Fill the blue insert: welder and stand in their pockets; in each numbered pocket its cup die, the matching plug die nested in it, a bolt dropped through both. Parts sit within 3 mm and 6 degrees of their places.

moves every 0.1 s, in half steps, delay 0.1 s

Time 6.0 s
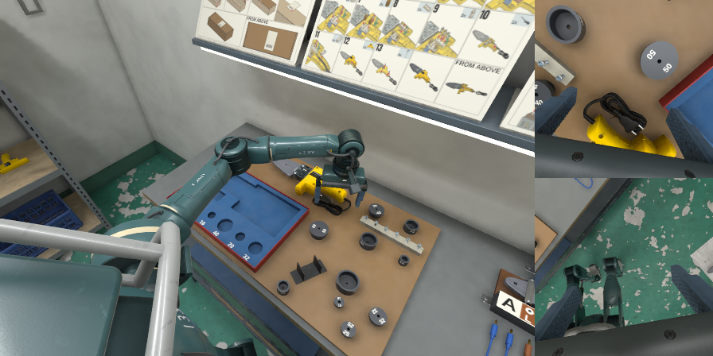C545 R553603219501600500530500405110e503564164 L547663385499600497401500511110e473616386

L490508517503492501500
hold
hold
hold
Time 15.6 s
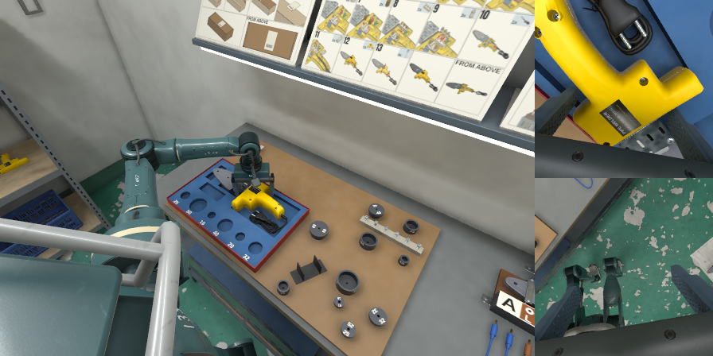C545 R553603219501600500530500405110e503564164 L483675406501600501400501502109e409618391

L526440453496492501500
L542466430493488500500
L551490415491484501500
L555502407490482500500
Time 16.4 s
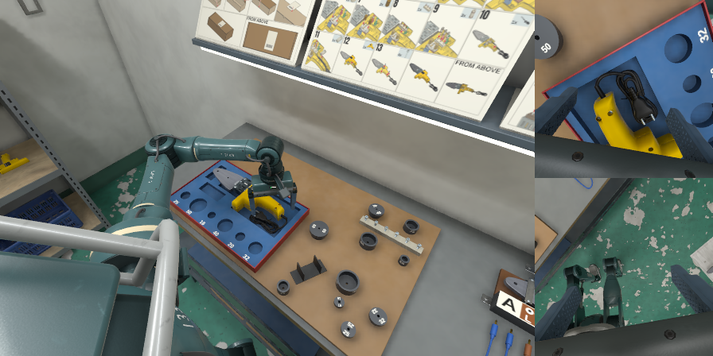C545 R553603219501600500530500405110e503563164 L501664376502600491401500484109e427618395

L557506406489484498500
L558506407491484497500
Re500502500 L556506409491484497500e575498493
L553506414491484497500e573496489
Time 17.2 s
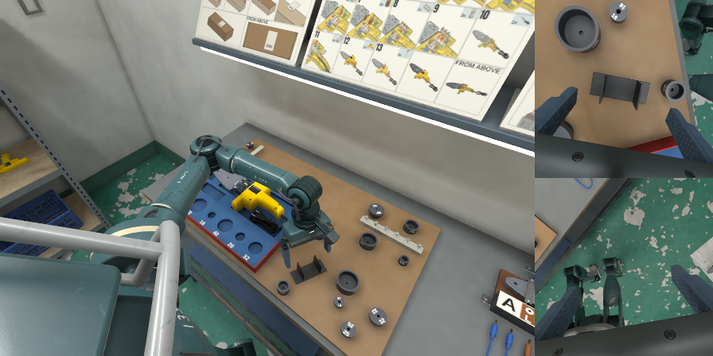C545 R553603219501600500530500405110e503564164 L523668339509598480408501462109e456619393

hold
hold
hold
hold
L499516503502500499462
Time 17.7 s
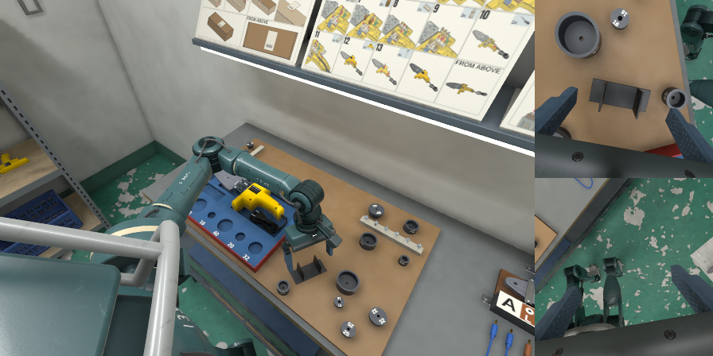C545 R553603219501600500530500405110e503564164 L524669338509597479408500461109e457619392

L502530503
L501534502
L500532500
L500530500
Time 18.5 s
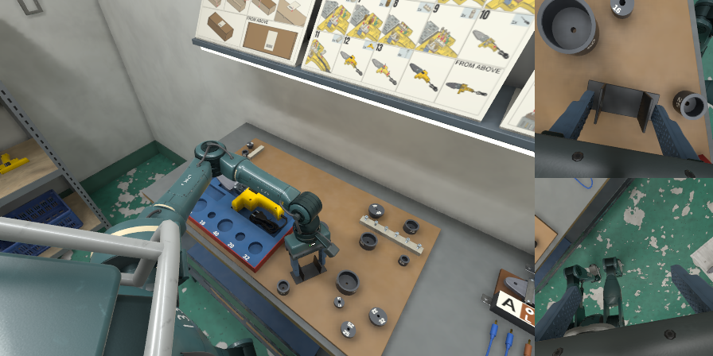C545 R553603219501600500530500405110e503564164 L524679339510597480408501461071e457623392

L500500500
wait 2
L500500500500498500474
hold
L500500500500500500500
hold
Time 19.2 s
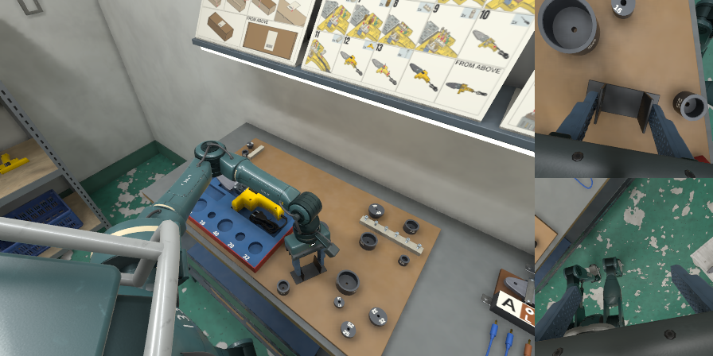C545 R553603219501600500530500405110e503564164 L524679339510597480408501460058e457623392

hold
hold
L500490500
L500468500
L498444501
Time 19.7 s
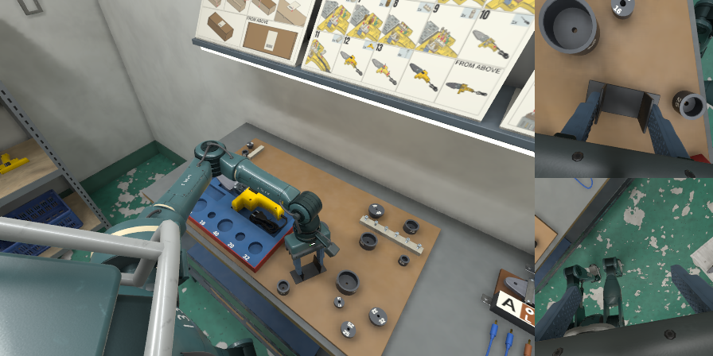C545 R553603219501600500530500405110e503564164 L524678339510597480408501460057e457623392

L497424502500498500500
L484426516500488500500
L463442537500470500500
L442466557500456500500
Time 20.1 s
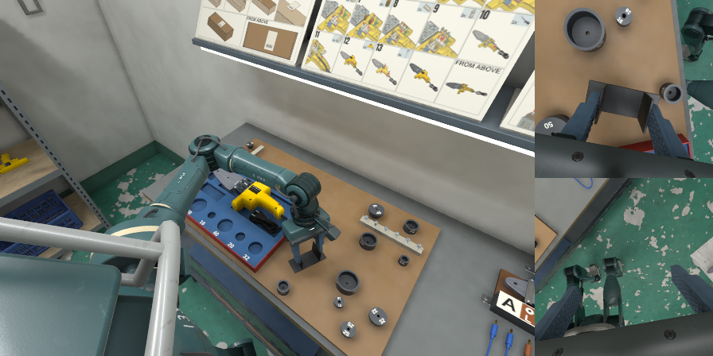C545 R553603219501600500530500405110e503564164 L522664340511598481410501456057e455618393

L431486566500450500500
L426498569500446500500
L427500571500444500500
L426500572500444500500
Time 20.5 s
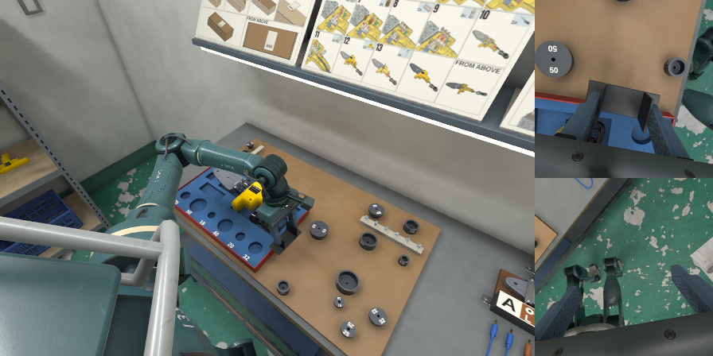C545 R553603219501600500530500405110e503564164 L506660356518597486436501423057e432617395

L426500572498446501500
L426500572498446501500e397504469
L426500572501446502500e405508463
L426500572501444502500e410508457
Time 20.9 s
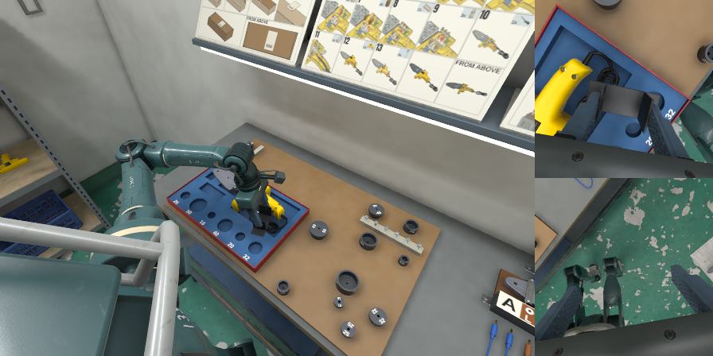C545 R553603219501600500530500405110e503564164 L490660372523597494473500404057e407618390

L425498571500444500500e417506452
L425498571500446500500e426508448
L424500573500446500500e437508451
L424500573500444500500e446506452
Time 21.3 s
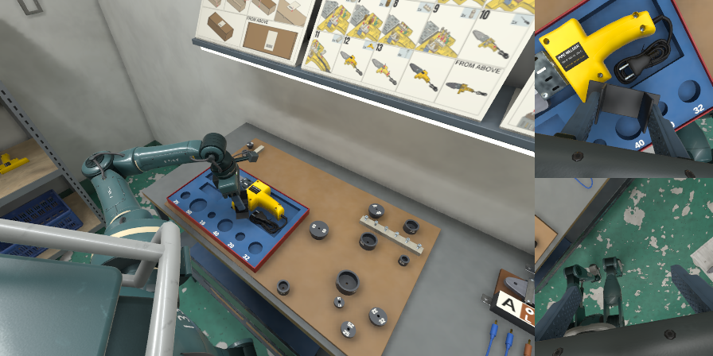C545 R553603219501600500530500405110e503564164 L473660388523597503515500401057e389620379

L424500573501444502500
L425500571501446502500
L423500572501446502500
L428508568500448500500e475504471
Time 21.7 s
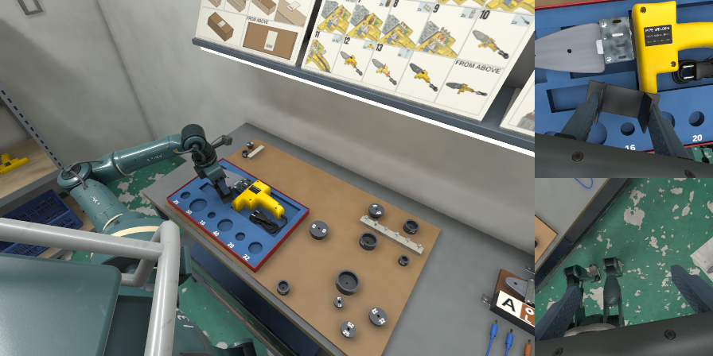C545 R553603219501600500530500405110e503564164 L456661404520597512554500416057e378620370

L439528556500456500500e481508476
L458540538500470500500
L479540519501486502500
L495530506
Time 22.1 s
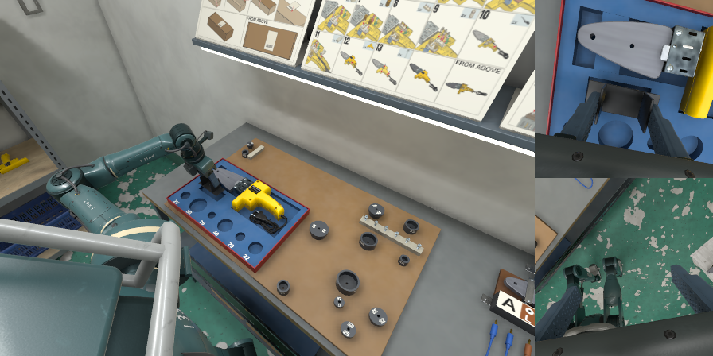C545 R553603219501600500530500405110e503564165 L445667414516597517576499435057e374620365

L502514499
hold
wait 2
L500498500
hold
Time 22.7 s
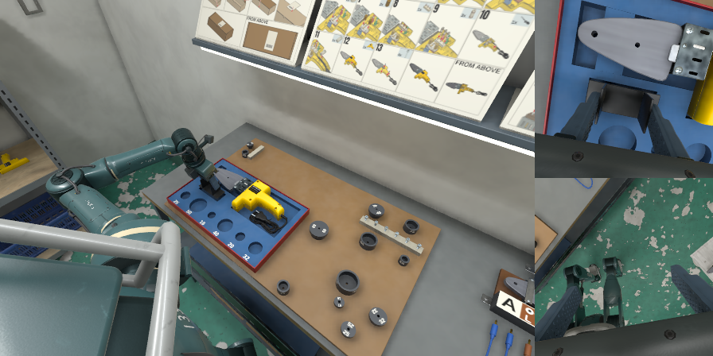C545 R553603219501600500530500405110e503564164 L445670415515597517576500435057e374620364

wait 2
L497500502
L497504502
L498508501
L500508500
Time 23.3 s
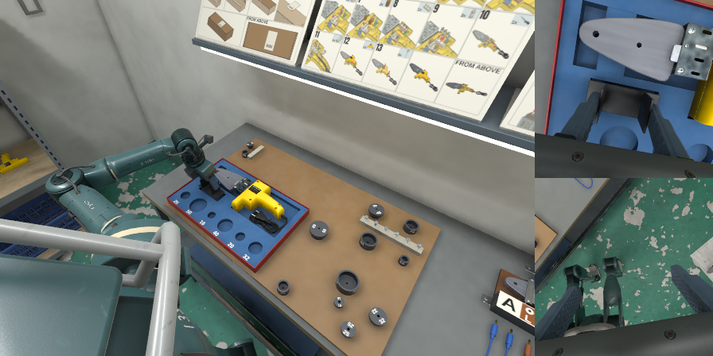C545 R553603219501600500530500405110e503564164 L444671415515597517576500435057e374620364

L500508500
L499508498
L499510498
L500510500
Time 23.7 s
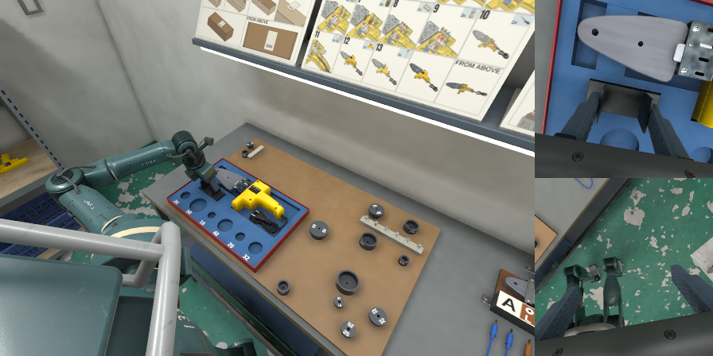C545 R553603219501600500530500405110e503564164 L444673415515597517576500435057e373620364

L500508500
L500508500
L500510500e499508498
L500510500
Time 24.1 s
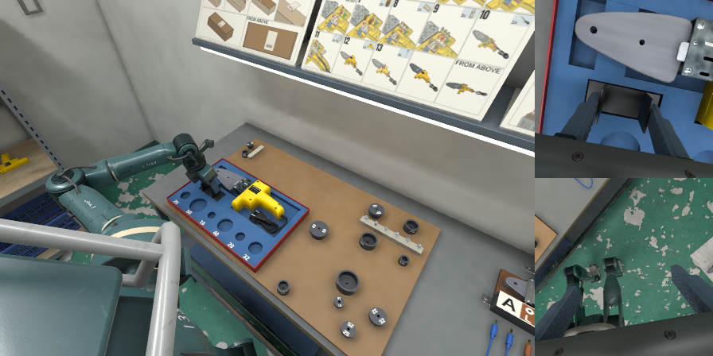C545 R553603219501600500530500405110e503564164 L444675415515597517576500435057e373620364

L500508500
L500506500
hold
hold
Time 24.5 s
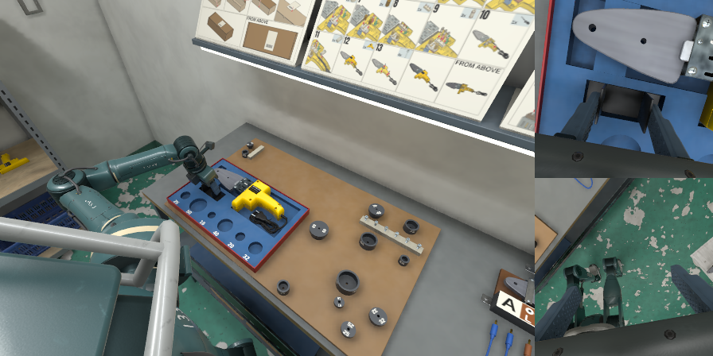C545 R553603219501600500530500405110e503564164 L444677415515597517576500435057e374621364

hold
L500500500500500500512
hold
L500498500
L500494500
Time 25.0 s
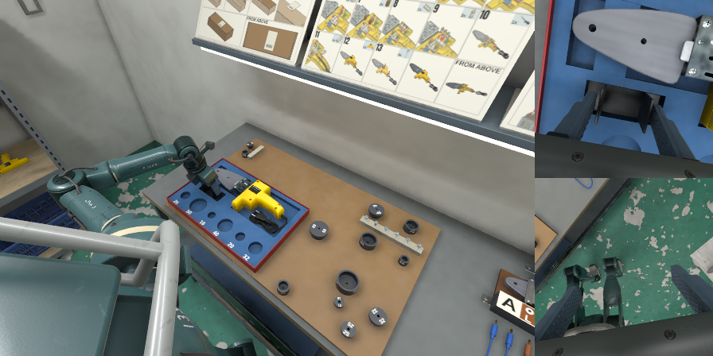C545 R553603219501600500530500405110e503564164 L444677415515597517576500435069e374621364

L502478499
L505460497
L519444492502508499500
L539440483502516499500e516500520
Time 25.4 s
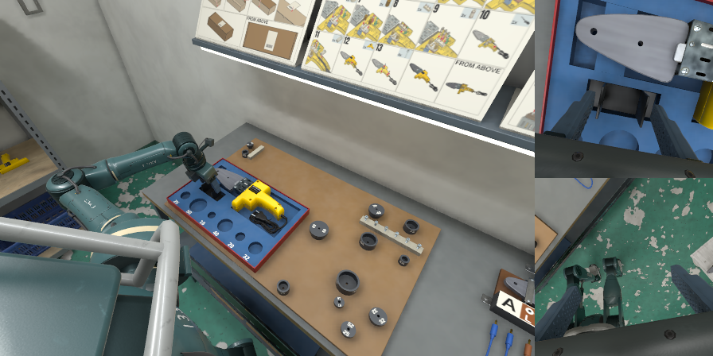C545 R553603219501600500530500405110e503564164 L445672415515597517576500435069e374620364

L566460472502524499500e528504534
L586484466502532499500
L595498462502536499500
L597502461501538497500
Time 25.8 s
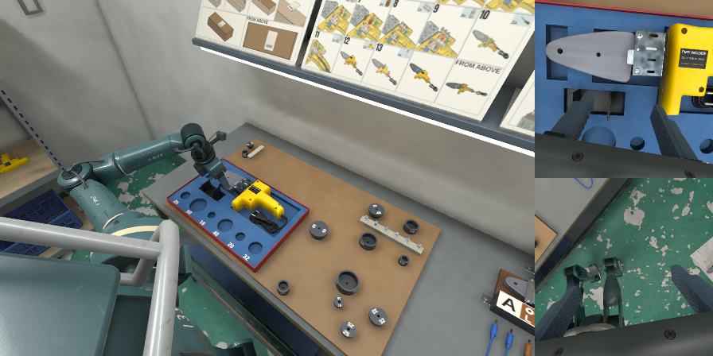C545 R553603219501600500530500405110e503564164 L458663409519597516563500423069e379620371

L596502459501538497500
L596502459501536497500
L597502461501536497500e570500547
L597502461501536497500e575502543
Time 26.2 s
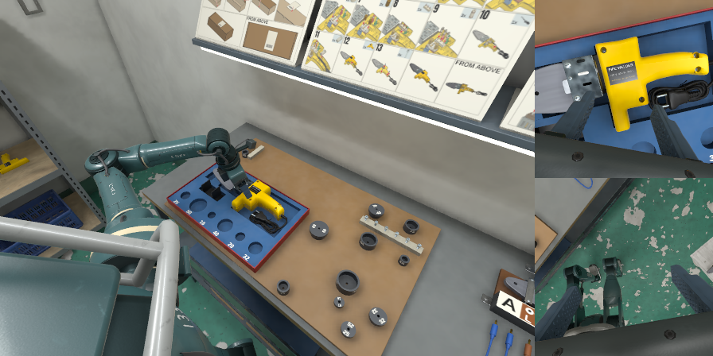C545 R553603219501600500530500405110e503564164 L479664400524597510539500408069e392618382

L596502459501538497500
L594502460501538497500
L596502459501536494500
L596504459499536496500
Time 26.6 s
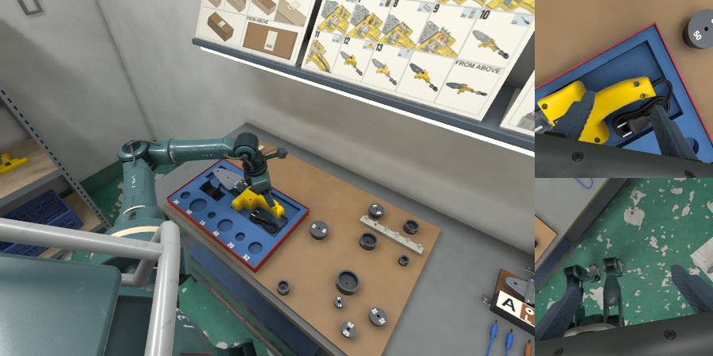C545 R553603219501600500530500405110e503564164 L500664392527596504511500401069e410618391

L594504460501536497500
L596502459501536497500e593496512
Re501496497 L594502458499538496500e593494505
L593504459499538496500e593498498
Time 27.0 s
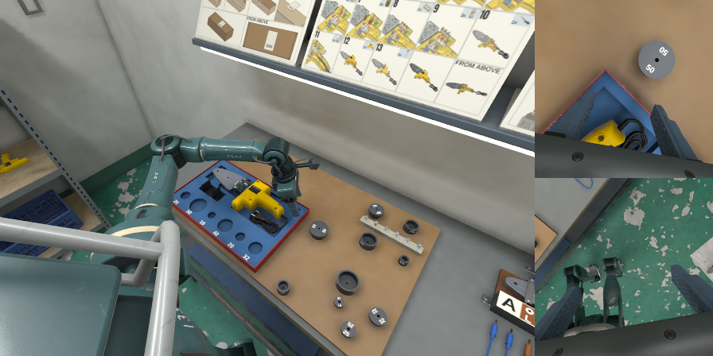C545 R553603219501600500530500405110e503564164 L521665383530595496484501401069e431618395

L593502459499536496500e594502492
L593500459499536498500e596500485
L593502459499536498500e597500480
L593504459499536496500
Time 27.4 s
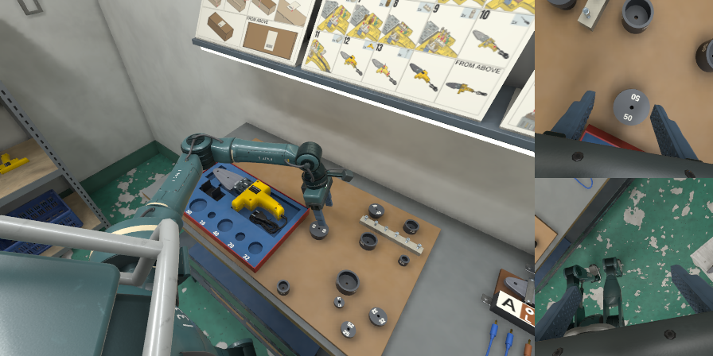C545 R553603219501600500530500405110e503563164 L539665374529595488460501408069e452618394

L594502460499536496500
L591504460498536497500
L583514463499534498500
L571526469499528498500
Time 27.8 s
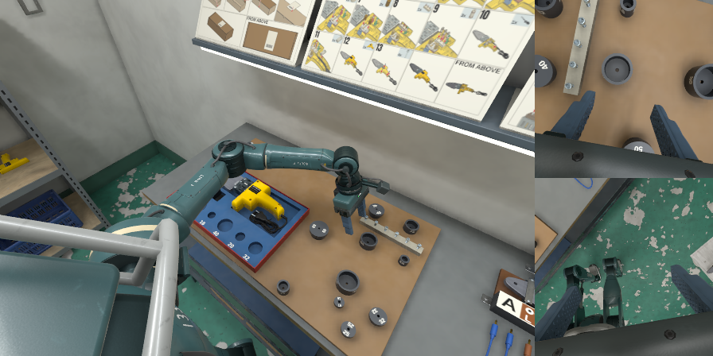C545 R553603219501600500530500405110e503564164 L562666364526594478433501425069e474619385

L543532481499516498500
L517532493501506497500
L504522502
hold
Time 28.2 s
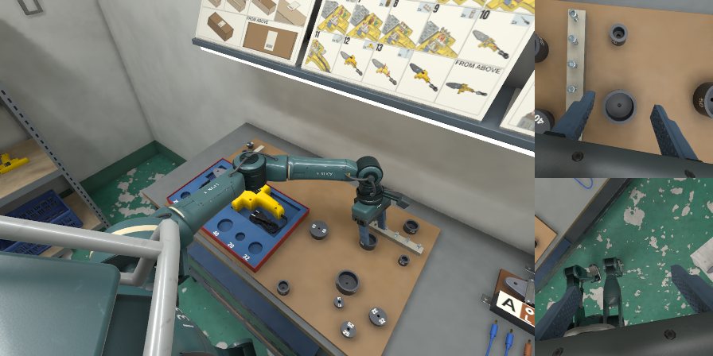C545 R553603219501600500530500405110e503564164 L573671360523594474424501435069e485622378

L498500501500500500500
hold
hold
hold
L499516503500500500495
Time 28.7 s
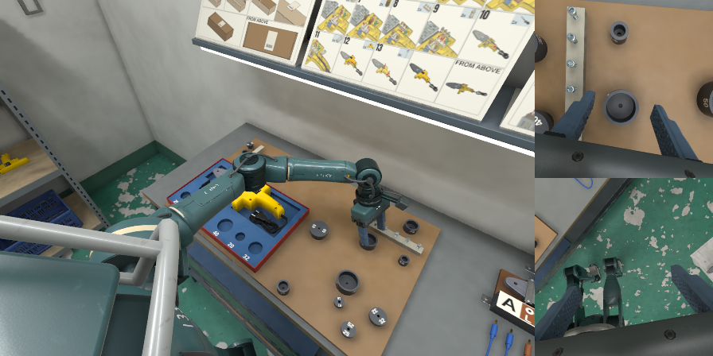C545 R553603219501600500530500405110e503564164 L573673360523594474423501436069e485622378

L499532503
L498538501
L500530500
L500518500
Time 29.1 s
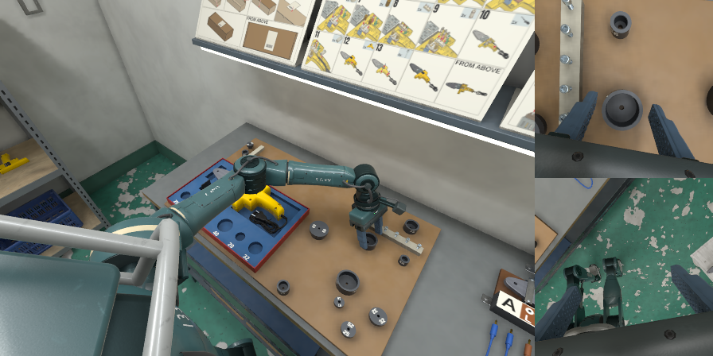C545 R553603219501600500530500405110e503564164 L572679360523594474423501436064e485625378

hold
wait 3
L500500500500500500474
hold
hold
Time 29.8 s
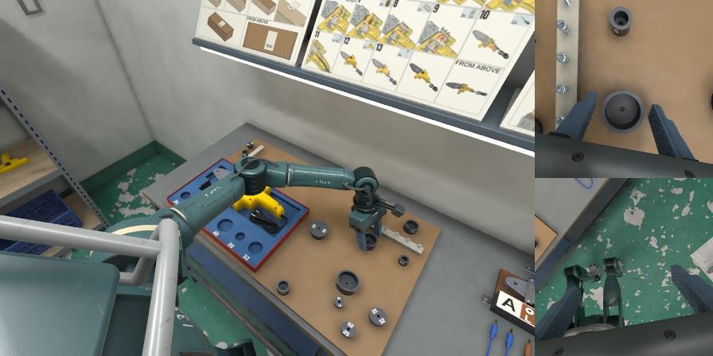C545 R553603219501600500530500405110e503564164 L573681360523594474423501436062e485626377

hold
hold
hold
L500488500
L500468500
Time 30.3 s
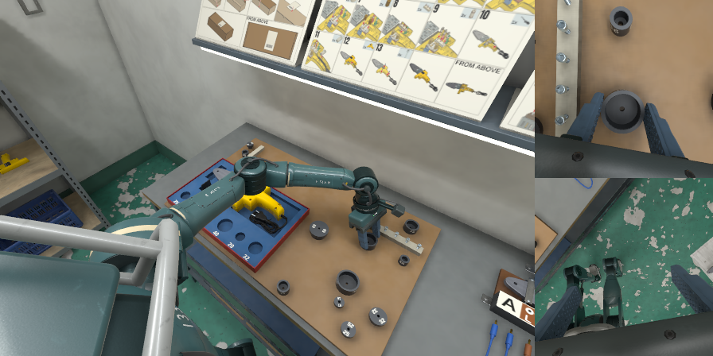C545 R553603219501600500530500405110e503564164 L573681360523594474423501436049e485626377

L498444501
L491426501
L471426503500504500500
L440444507500508500500
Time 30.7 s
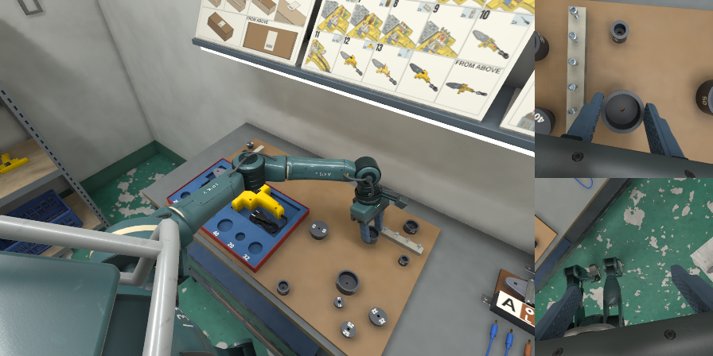C545 R553603219501600500530500405110e503564164 L572670360523594474423501436049e484621379

L412468514498512501500
L398488516498514501500
L393498517498516501500e405496545
L392502515499516503500
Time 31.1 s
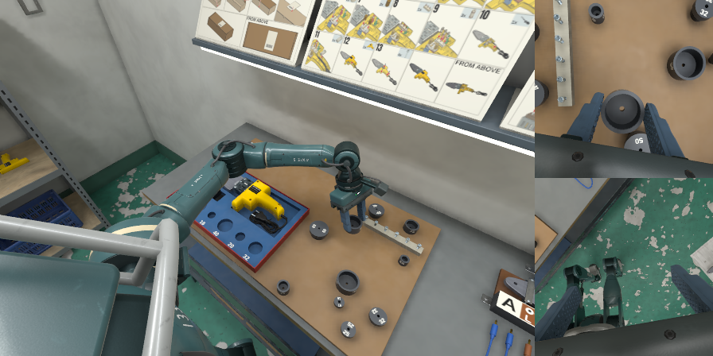C545 R553603219501600500530500405110e503564164 L555662363522594473418502442049e469619388

L392502515501514502500
L392502515500514500500
L392502515498516501500
L390502516499516503500
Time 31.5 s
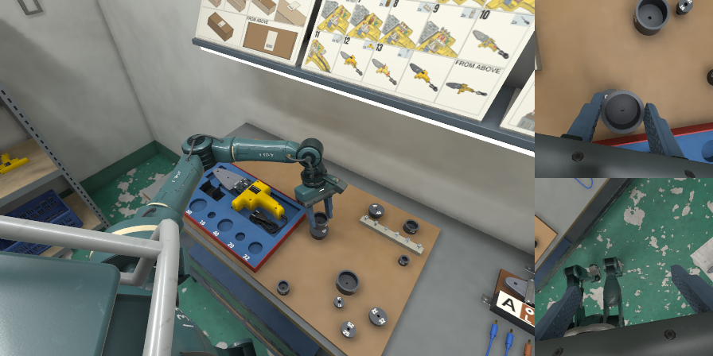C545 R553603219501600500530500405110e503564164 L531662366519594471413502451049e447618395

L392500515499516503500
L390500516498514501500
L390502516500514500500
L392502515500516500500
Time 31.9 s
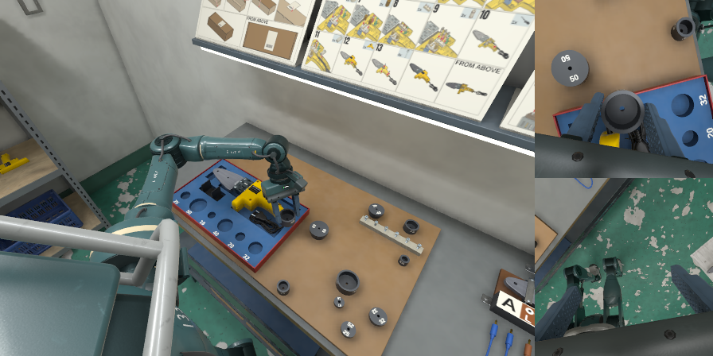C545 R553603219501600500530500405110e503564164 L510662369515594469408501460049e425618395

L393500517499516503500e403500471
L391500518499514503500e405504463
L390502516500514500500e405504456
L392502515500516500500e409502448
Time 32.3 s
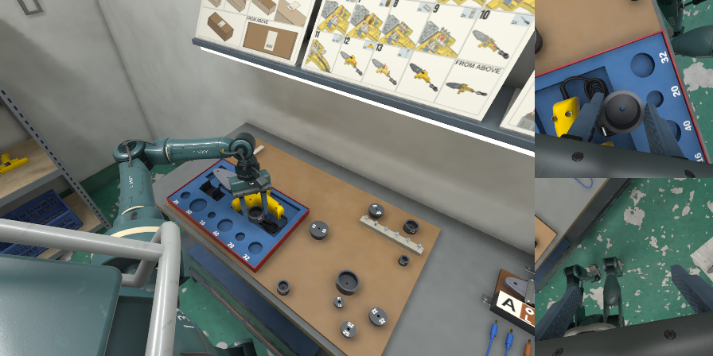C545 R553603219500600500530500405110e503565164 L487662373511594468404501471049e403618388

L404516515498514501500
L424538513499510503500
L450550508501508502500
L478548503
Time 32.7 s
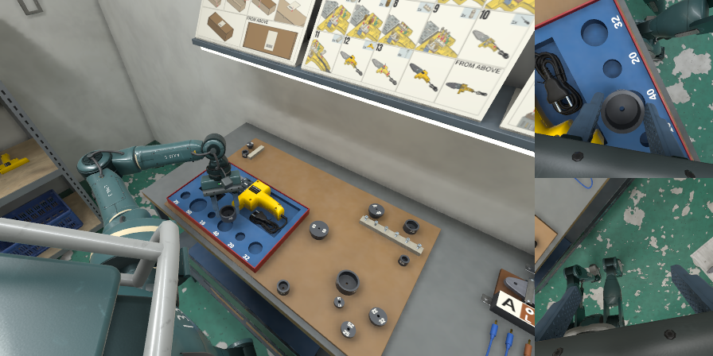C545 R553603219501600500530500405110e503564164 L463667376508594467402501481049e386617377

L494532502
L498514501
hold
hold
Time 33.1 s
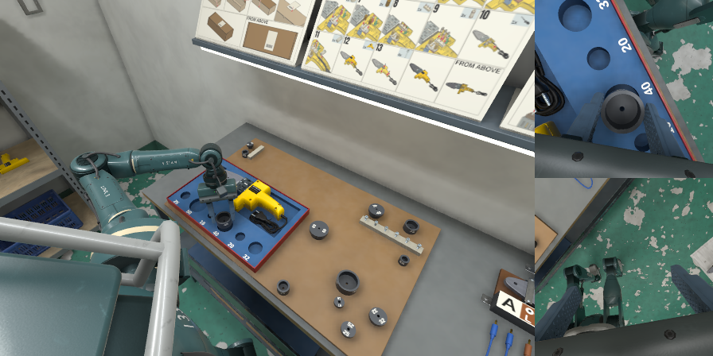C545 R553603219501600500530500405110e503564164 L460674377507594467401501483049e384617376

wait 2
L502500499
L503500493
L503502491
L503506493
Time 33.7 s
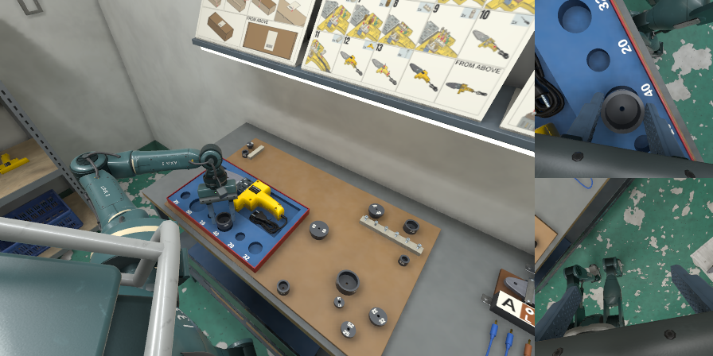C545 R553603219501600500530500405110e503564164 L460674376507594467401501483049e384617376

L501508497
L500510500
L498512501
L500512500
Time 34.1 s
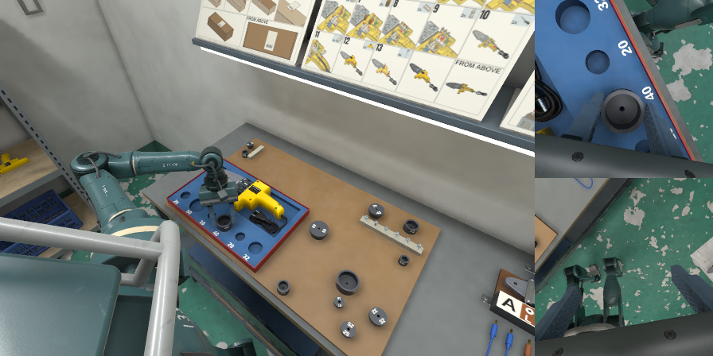C545 R553603219501600500530500405110e503564164 L461676375507594467401501483049e384616376

L500510500e504508502
L500510500
L501510502
hold
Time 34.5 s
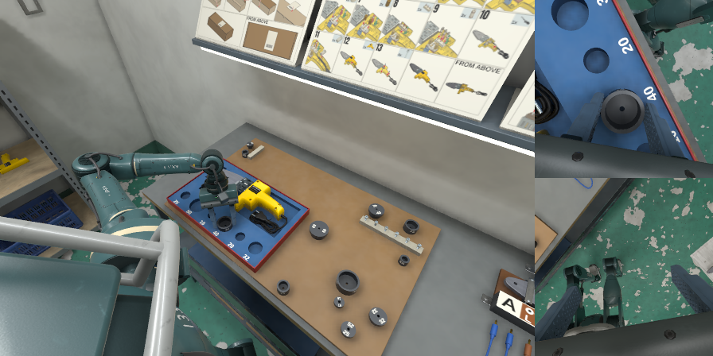C545 R553603219501600500530500405110e503564164 L461678375507594467401501483049e384617376

hold
L500500500500500500515
hold
hold
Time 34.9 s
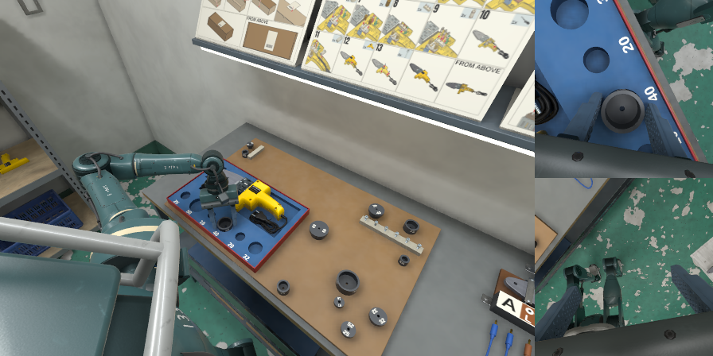C545 R553603219501600500530500405110e503564164 L461679375507594467401501483058e385617376

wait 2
L500498500
L500496500
L500486500
L499468498
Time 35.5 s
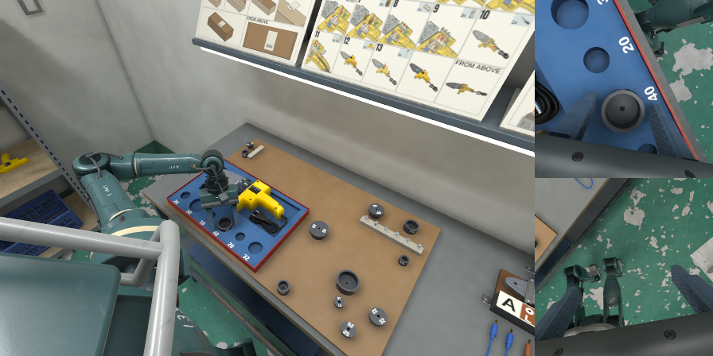C545 R553603219501600500530500405110e503564164 L461679375507594467401501483064e385617376

L507448500500496500500
L521434503498492501500
L547442505497484499500
L578464508497474499500
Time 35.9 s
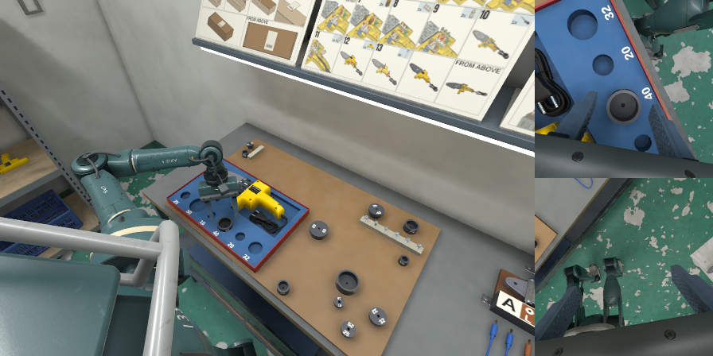C545 R553603219501600500530500405110e503564164 L462668376508594467402501480064e385617377

L596484510497466499500
L603498510496464498500
L605502509498462497500
L606504510498462497500
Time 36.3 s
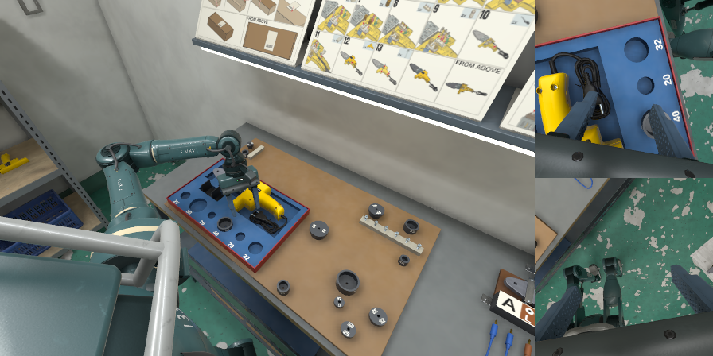C545 R553603219501600500530500405110e503564164 L482663377516593467409501458064e399617386

L604504511498462497500
L604504511498462497500
L604504511498462497500
L604504511498462497500
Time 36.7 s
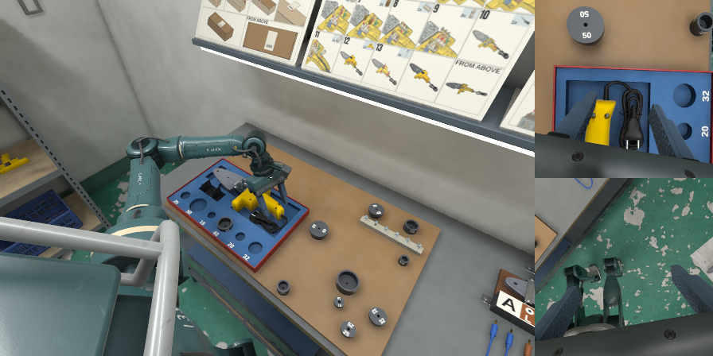C545 R553603219501600500530500405110e503564164 L505664380526592471425501434064e415618393

L606502513499464496500
Re501500502 L604502514501464497500e582500507
L603504512501462497500e582496503
L604502514499462496500e581498498
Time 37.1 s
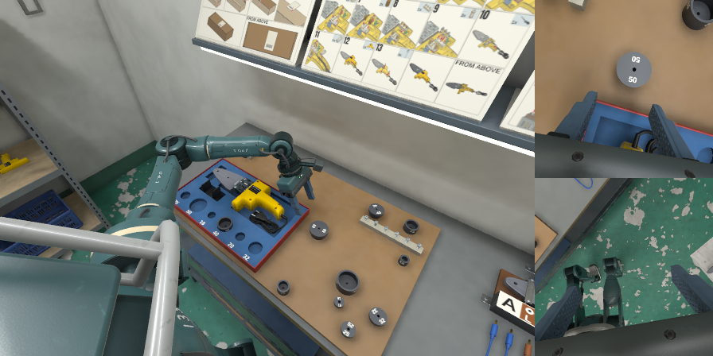C545 R553603219501600500530500405110e503564164 L527664382535591478446500416064e434619395

L602504515499462496500
L602504515499462496500
L604504514501462494500
L602504515502462496500
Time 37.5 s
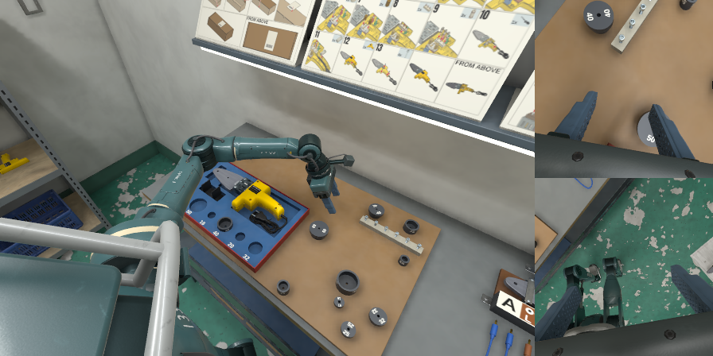C545 R553603219501600500530500405110e503564164 L550664385542590487472499404064e452619394

L602504515502462496500
L602504515502462496500
L596512517502464496500
L585522515502468496500
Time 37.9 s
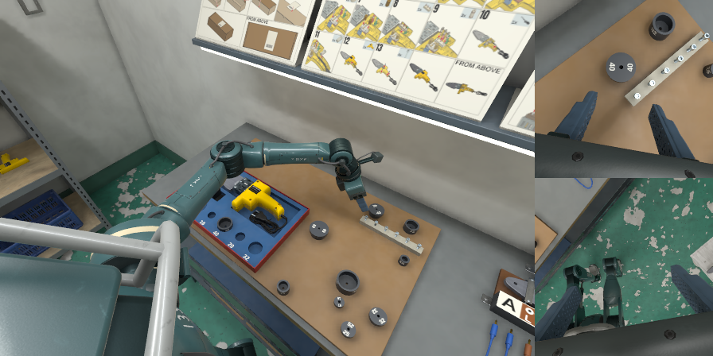C545 R553603219501600500530500405110e503564164 L573665387546589500500500400064e472620386

L558532511502478496500
L529534507502490499500
L509526506502496499500
L502512503
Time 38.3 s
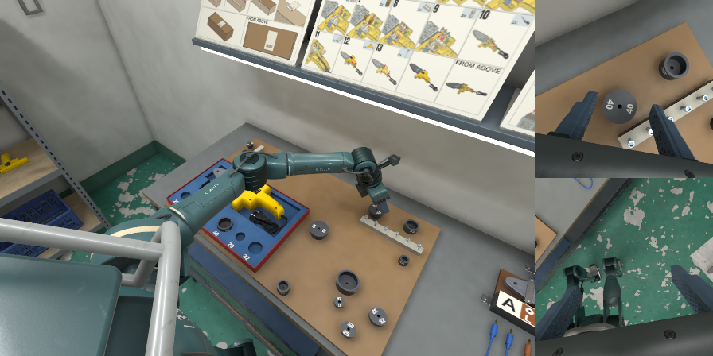C545 R553603219501600500530500405110e503564164 L586671389547588507517499401064e486622377

hold
hold
hold
L499514503
L499530503
